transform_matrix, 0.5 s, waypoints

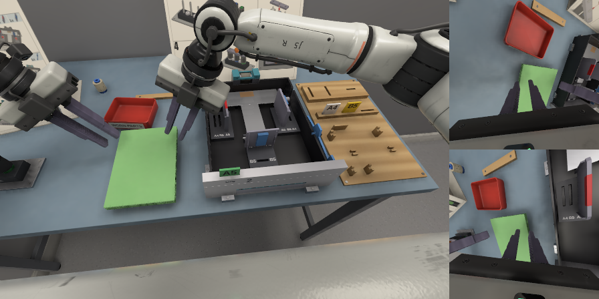R 457 80 72, -1 42 -91, -33 -86 -40, 24. L 455 240 71, 0 -43 -91, 35 -85 40, 24. Base. Head -6 56. Camera 140 -7 446, 56 -5 -83, -10 -100 0
right matrix: 0.943 -0.332 -0.007 0.457 -0.298 -0.856 0.423 0.080 -0.147 -0.396 -0.906 0.072; gripper: 0.024
left matrix: 0.935 0.354 0.004 0.455 0.322 -0.846 -0.425 0.240 -0.147 0.399 -0.905 0.071; gripper: 0.024
base: 0.000 0.000 0.000
head: -0.098 0.978

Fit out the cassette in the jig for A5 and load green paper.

right matrix: 0.943 -0.332 -0.007 0.458 -0.297 -0.853 0.430 0.094 -0.149 -0.404 -0.903 0.039
left matrix: 0.935 0.355 0.003 0.456 0.323 -0.845 -0.426 0.228 -0.148 0.399 -0.905 0.038
